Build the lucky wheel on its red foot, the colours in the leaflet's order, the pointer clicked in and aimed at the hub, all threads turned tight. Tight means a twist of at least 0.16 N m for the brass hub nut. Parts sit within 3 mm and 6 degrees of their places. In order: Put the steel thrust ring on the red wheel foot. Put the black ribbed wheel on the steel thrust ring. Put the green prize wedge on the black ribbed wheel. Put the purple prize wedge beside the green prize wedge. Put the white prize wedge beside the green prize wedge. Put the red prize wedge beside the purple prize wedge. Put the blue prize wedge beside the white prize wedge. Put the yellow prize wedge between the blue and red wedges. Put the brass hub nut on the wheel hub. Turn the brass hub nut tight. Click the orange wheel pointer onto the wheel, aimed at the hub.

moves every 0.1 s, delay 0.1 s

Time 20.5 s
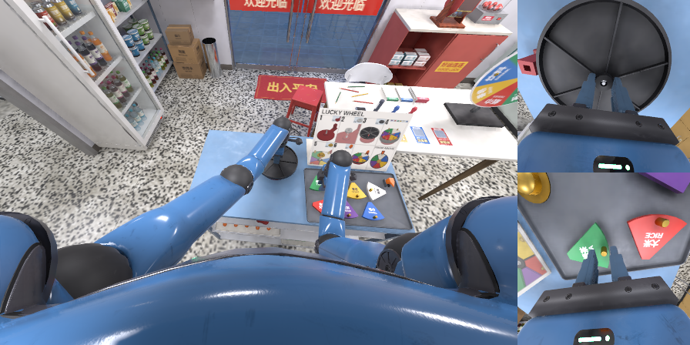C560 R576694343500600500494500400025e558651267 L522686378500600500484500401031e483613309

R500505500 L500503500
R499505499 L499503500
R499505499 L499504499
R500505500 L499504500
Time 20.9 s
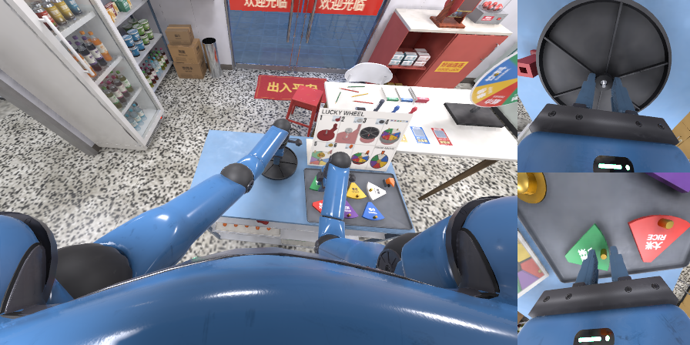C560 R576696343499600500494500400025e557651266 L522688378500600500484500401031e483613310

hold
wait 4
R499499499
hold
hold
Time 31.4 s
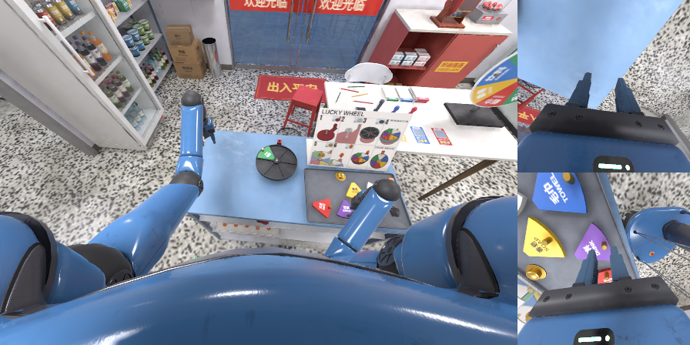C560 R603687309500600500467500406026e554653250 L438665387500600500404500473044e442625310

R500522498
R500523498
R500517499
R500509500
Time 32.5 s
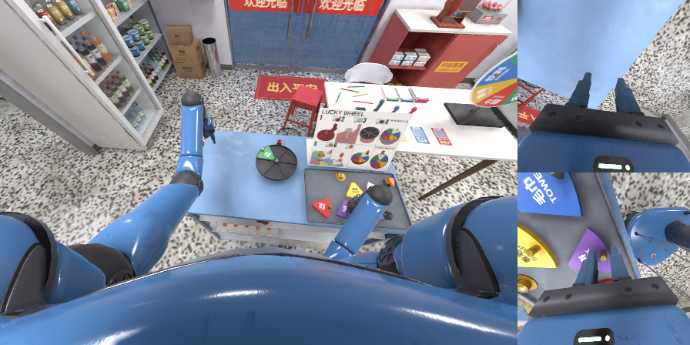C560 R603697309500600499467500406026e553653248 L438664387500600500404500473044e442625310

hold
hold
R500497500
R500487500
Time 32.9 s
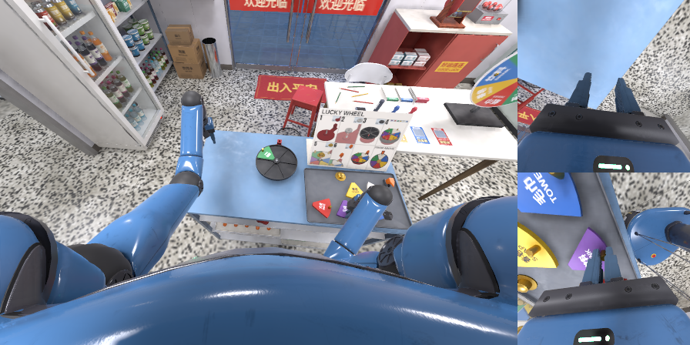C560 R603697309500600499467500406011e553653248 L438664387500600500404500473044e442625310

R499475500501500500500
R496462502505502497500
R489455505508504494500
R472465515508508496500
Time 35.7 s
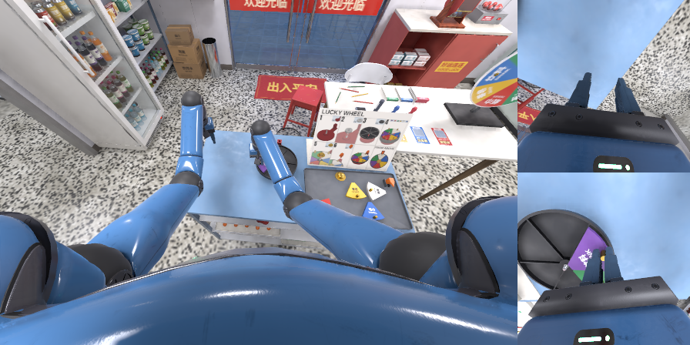C560 R500682370500600500400500493011e532636298 L438665387500600500404500473044e442625310

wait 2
R500501499
R499503499
R499504500500499500500
R500504500
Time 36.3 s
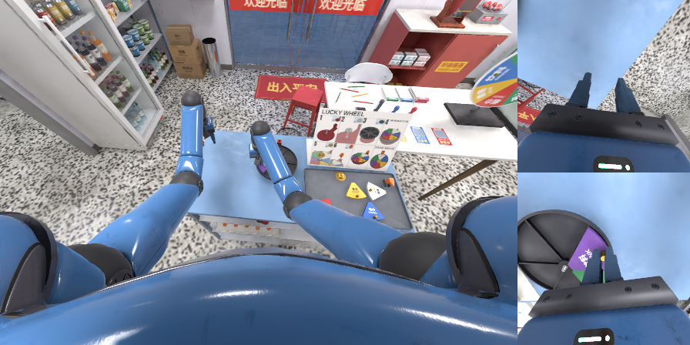C560 R500684370500600500400500492011e532636298 L438664387500600500404500473044e442625310

R500504500
R500505500
R500505500
R500504500
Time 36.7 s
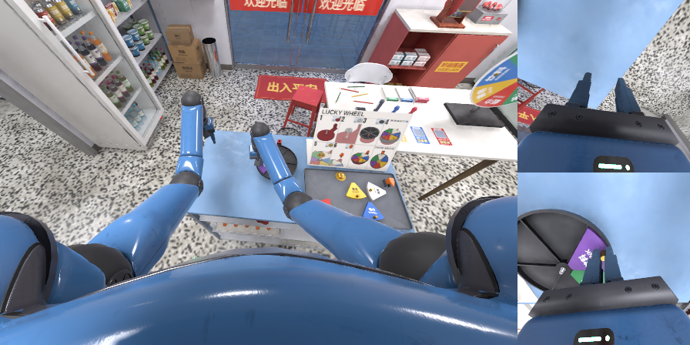C560 R500686370500600500400500492011e532636297 L438664387500600500404500473044e442625310

R500503499
hold
hold
R500501500
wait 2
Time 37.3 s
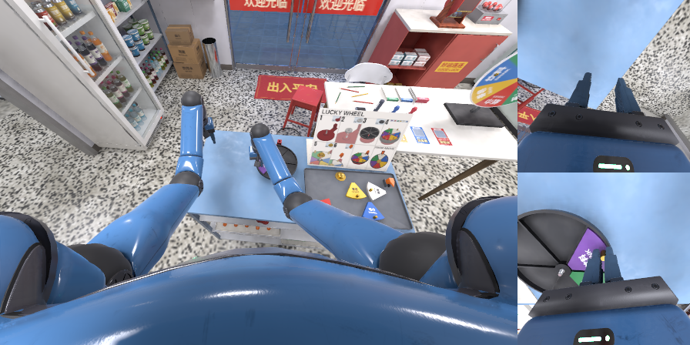C560 R500687370500600500400500492011e532636298 L438664387500600500404500473044e442625310

R500500500500500500514
hold
hold
hold
hold
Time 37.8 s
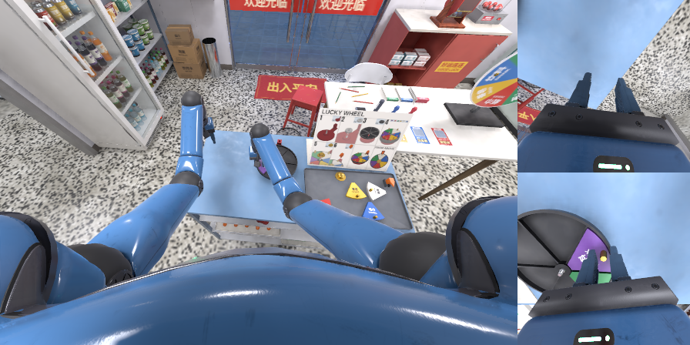C560 R500687370500600500400500492025e532636297 L438665387500600500404500473044e442625310

hold
R501494499
R503483499
R516481497
R536488492
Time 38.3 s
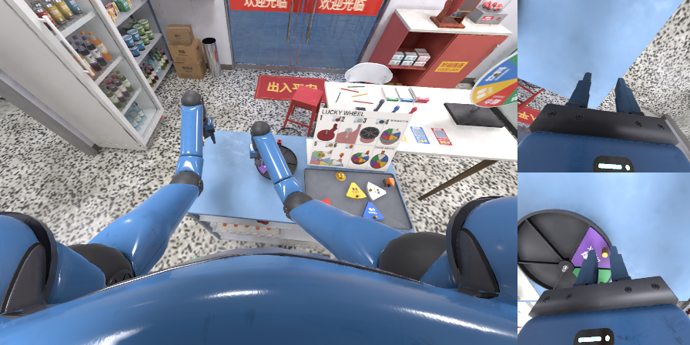C560 R503681369500600500400500492025e534636297 L438665387500600500404500473044e442625310

R552496488
R558499487500499500500
R560501487
R560501486
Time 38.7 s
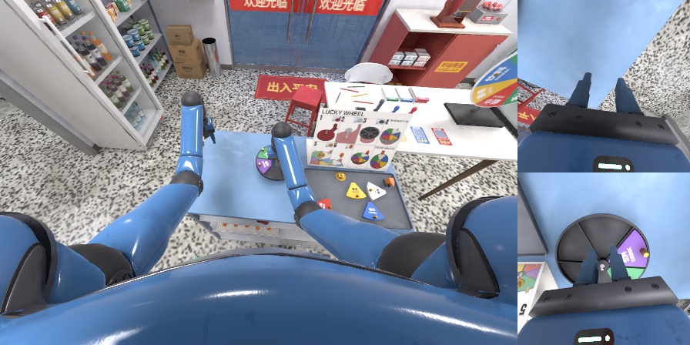C560 R527680364500600500400500491025e544643289 L438664387500600500404500473044e442625310

R559500486
R559500487500499499500
R560500487501499499500
R560500487
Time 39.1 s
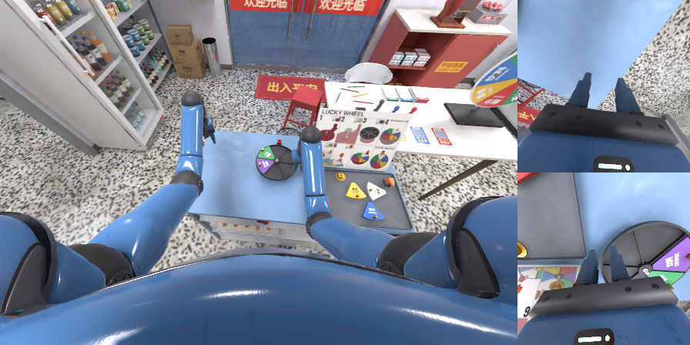C560 R553680359500600501400500490025e554646282 L438665387500600500404500473044e442625310

R559501486501500499500
R559500486
R560500487500499499500
R560500487
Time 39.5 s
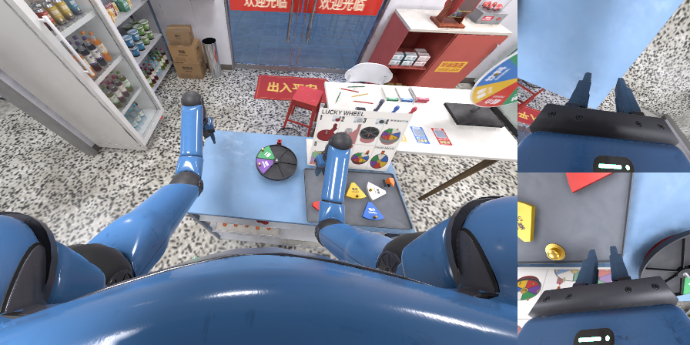C560 R579680353500600502401500489025e561647279 L438664387500600500404500473044e442625310

R560500487499499499500
R560500487498499500500
R560500488
R560500488
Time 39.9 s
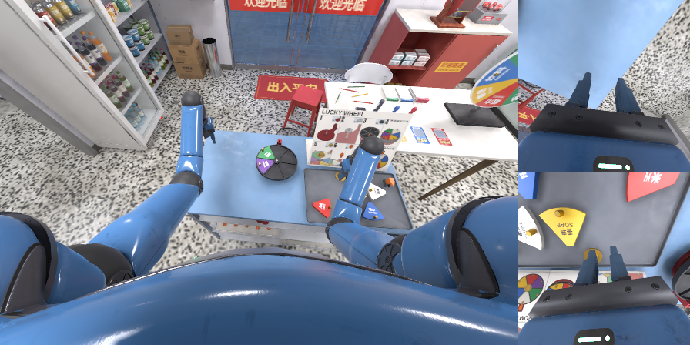C560 R605680348499600501401499488025e570646280 L438665387500600500404500473044e442625310

R560500487
R559500487
R554506488
R545516490500499499500
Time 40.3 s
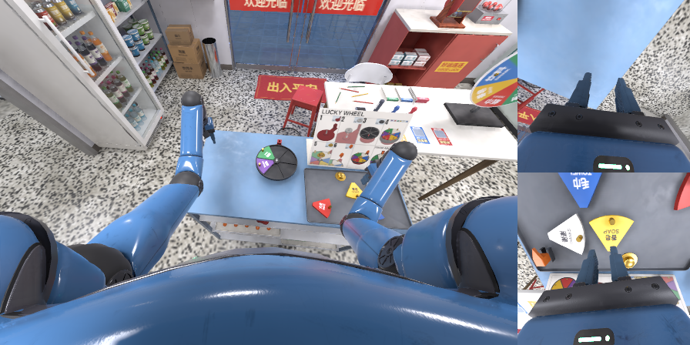C560 R630682343499600500401499488025e581642282 L438664387500600500404500473044e442625310

R530525493
R514531497
R503529500
R499521501
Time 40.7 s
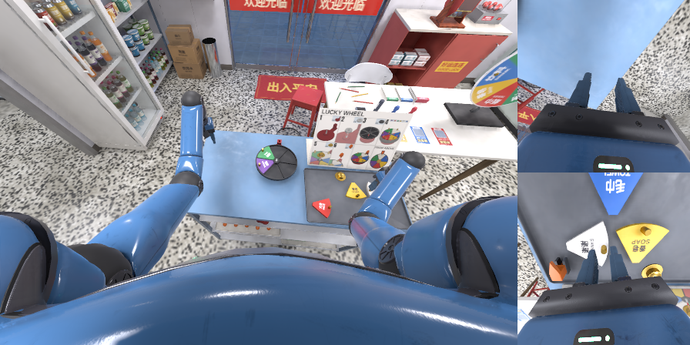C560 R638694341499600500401499487025e584641282 L438664387500600500404500473044e442625310

R499512501
hold
hold
hold
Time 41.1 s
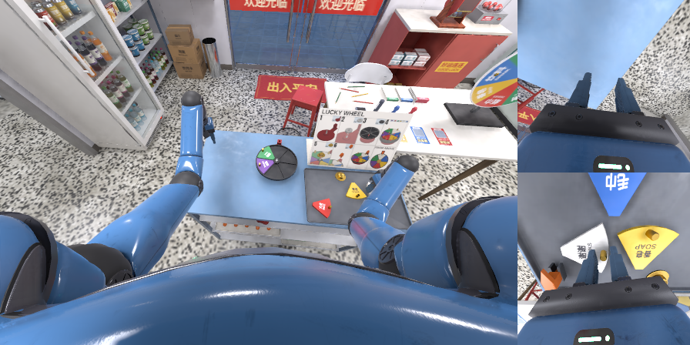C560 R638697341500600500401500487025e584641282 L438664387500600500404500473044e442625310

R500500499500500500475
hold
hold
hold
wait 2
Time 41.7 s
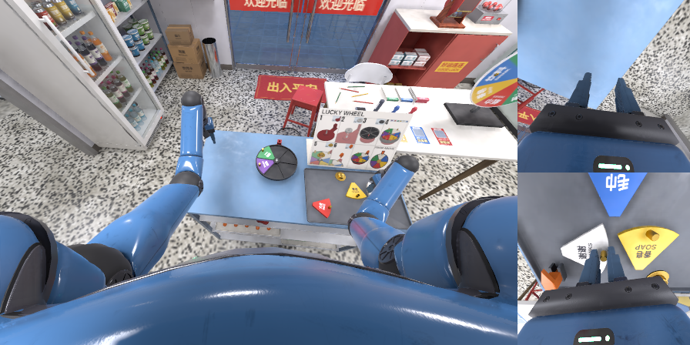C560 R638697341500600500401500487011e584641282 L438664387500600500404500473044e442625310

hold
hold
R500493500
R500482500
R498470501500501500500
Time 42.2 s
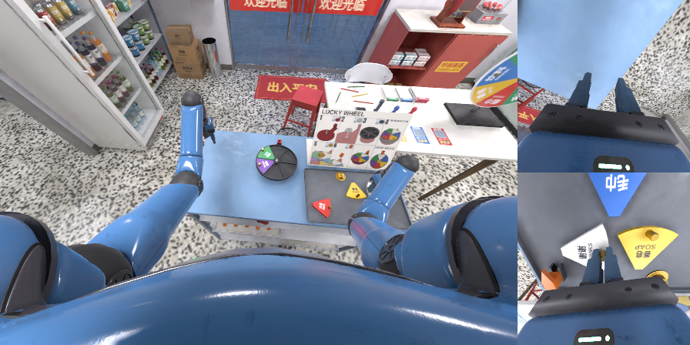C560 R638695341500600500401500487011e584641282 L438665387500600500404500473044e442625310

R493458503500503500500
R481459508500508500500
R464472514499515500500
R451486519499520500500
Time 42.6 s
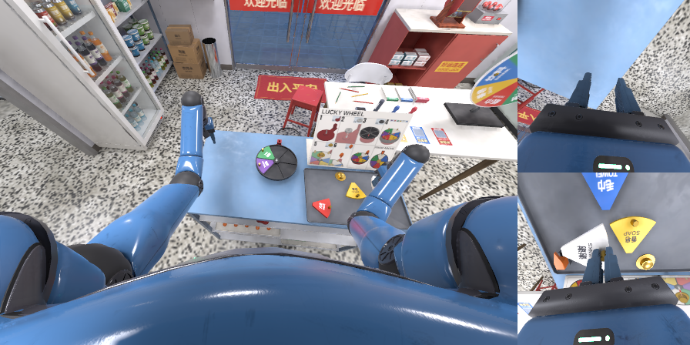C560 R632679343500600501400500497011e581641284 L438664387500600500404500473044e442625310

R446495522500522500500
R444499522501523500500
R445500522501524501500
R445500521501524501500
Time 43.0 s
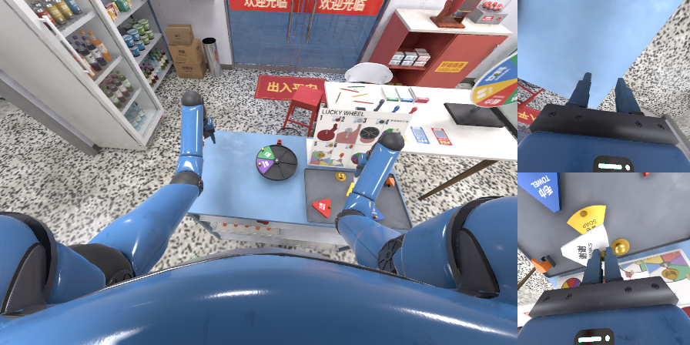C560 R609677352501600500405501530011e572643285 L438665387500600500404500473044e442625310

R446500522501523501500
R445500522500523501500
R445500523499523501500
R446500524500522501500
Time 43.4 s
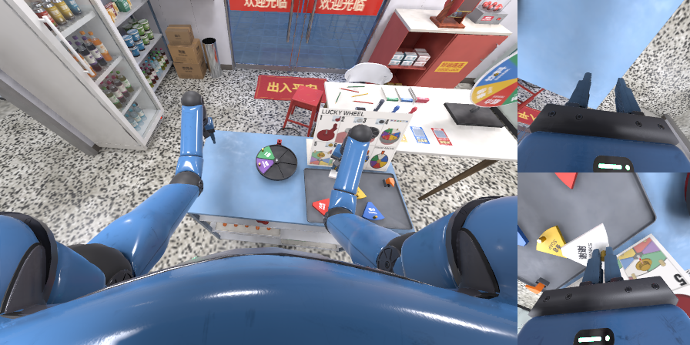C560 R584677362501600500421501562011e563643290 L438664387500600500404500473044e442625310

R447499525500522501500
R449499527500522501500
R450499530501522500500
R451500532501521500500
